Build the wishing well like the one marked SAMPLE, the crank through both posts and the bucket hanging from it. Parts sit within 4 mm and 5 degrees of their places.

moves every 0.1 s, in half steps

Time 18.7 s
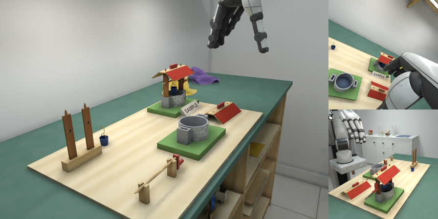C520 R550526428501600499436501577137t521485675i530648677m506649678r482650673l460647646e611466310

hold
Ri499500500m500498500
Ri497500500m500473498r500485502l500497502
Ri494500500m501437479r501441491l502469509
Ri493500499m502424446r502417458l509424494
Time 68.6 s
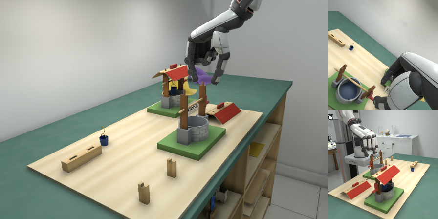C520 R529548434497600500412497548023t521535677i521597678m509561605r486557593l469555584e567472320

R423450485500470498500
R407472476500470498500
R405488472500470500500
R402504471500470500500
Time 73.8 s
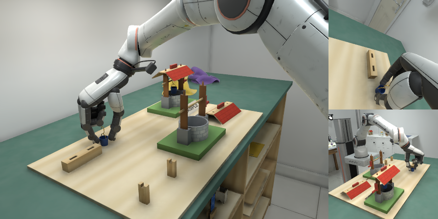C520 R455587415500600500409500458010t522544676i522589678m509562605r486557594l470555584e534499346

Rt500499500i500499500
Rt500501499i500498499m500500498r500500498l501500498
Rt500504499i500497499m500500497r500501497l501501497
Rm500499496r500501497
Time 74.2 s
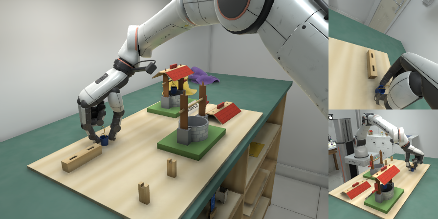C520 R455587415499600500409500458010t522544676i522587678m509562604r486557592l470556583e534499346

Rr500501497l500500498
Rt500503500m500500498
Rm500500498l500500499
hold
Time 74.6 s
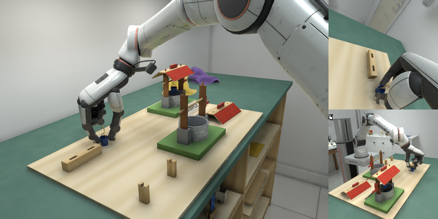C520 R455587415499600500409500458009t522544677i522587678m509562601r486558589l470556581e534499346

hold
R502490498500504500500
R502484498500508500500
R504482497500516500500
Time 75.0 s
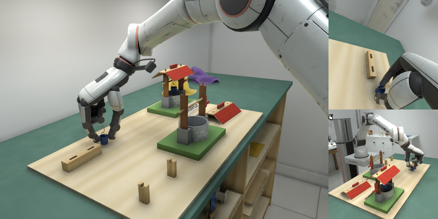C520 R455585415500600500408500461009t522544677i522587678m509562600r486558589l470556580e534498345

R507484496500524500500
R511484494500530500500
R513486493500534502500
R513488491502536502500
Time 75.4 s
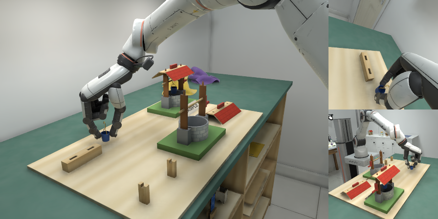C520 R457583414500600499402499482009t522544677i522587678m509562600r486558589l470556580e538490339

R514488491502536500500
R514488491500536500500
R514490491500536500500
R516494491502534500500
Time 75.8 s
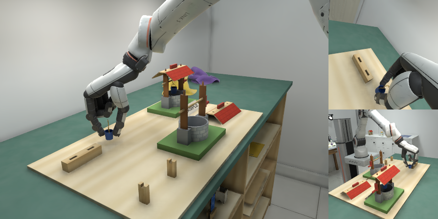C520 R460581413500600499401500510009t522544677i522587678m509562600r486558589l470556580e542482331

R516494491502536500500
R516494491502536500500
R516494491502536500500
R516494491502536500500
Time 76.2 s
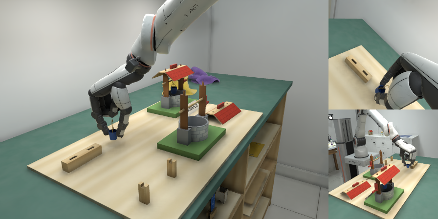C520 R463580411500600500407500537009t522544677i522587678m509562600r486558589l470556580e546476322

R516496491500534500500
R516496491500534500500
R516496491502536500500
R516496491502536498500
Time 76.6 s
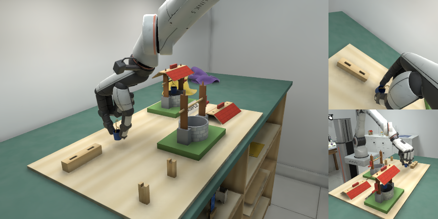C520 R467580409499600500421499561009t522544677i522587678m509562600r486558589l470556580e549472315

R514498491500534498500
R515498493500534500500
R514498491502534500500
R516500491502534498500
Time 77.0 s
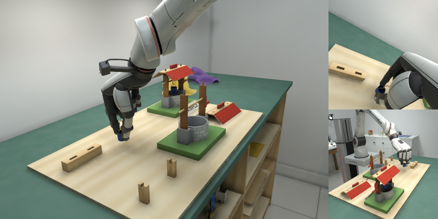C520 R470580408499600500440499580009t522544677i522587678m509562600r486558589l470556580e550470310

R516500491500534498500
R516500491500534498500
R516502491500534498500
R517502493500536498500
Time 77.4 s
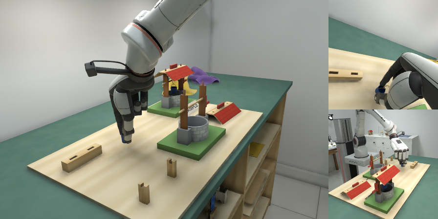C520 R473580406499600500462500593009t522544677i522587678m509562600r486558589l470556580e551469307

R517502493499538496500
R517504493501538496500
R517506493502536498500
R517506493500536498500
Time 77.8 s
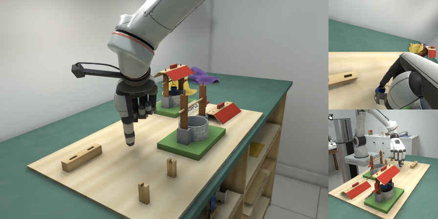C520 R476581404500600501490499599009t522544677i522587678m509562600r486558589l470556580e549469306

R517506494500536498500
R515508495500536498500
R513512495500536498500
R509512494500534498500
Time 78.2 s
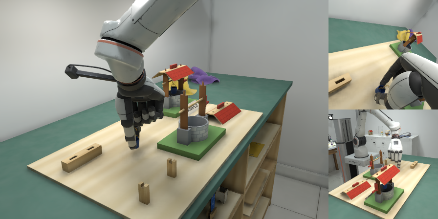C520 R479583403500600501517500599009t522544677i522587678m509562600r486558589l470556580e546470307

R507510496500530498500
R505514497500520498500
R504516499500510498500
R504510499
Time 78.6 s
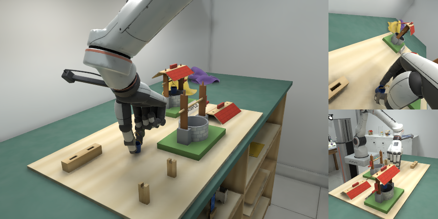C520 R480586403500600501533499594009t522544677i522587678m509562600r486558589l470556580e542472309

hold
hold
hold
hold
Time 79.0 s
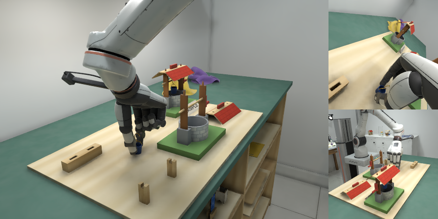C520 R480587403501600501533499594009t522545677i522587678m509562600r486558589l470556580e542472309

R502500500
hold
R504498499
R504498499
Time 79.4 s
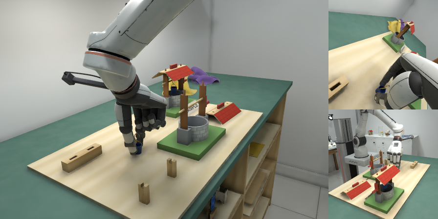C520 R480587403501600500533499594009t522545677i522587678m509562600r486558589l470556580e542472309

hold
hold
Rt500501500i500499500
Rt500499500i500501500
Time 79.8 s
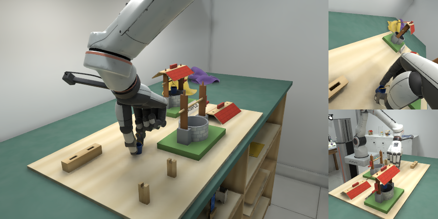C520 R481587403501600500533499594009t522544677i522587678m509562600r486558589l470556580e542472309

Rt500499500
Rt500498500i500502500
Rt500498500i499503500
Rt500496500i499506500
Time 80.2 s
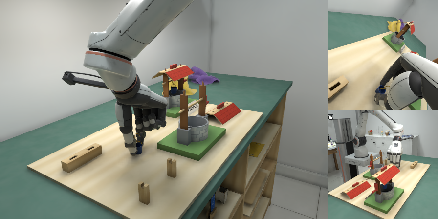C520 R481587403501600500533499594012t521542677i522588678m509562600r486558589l470556580e542472309

Rt500493500i499508500m500500503r500499502l500500502
Rr500500503
Rt500497500i500504500m499500503r500500503l500500502
Rm499500503r500500503l501500502
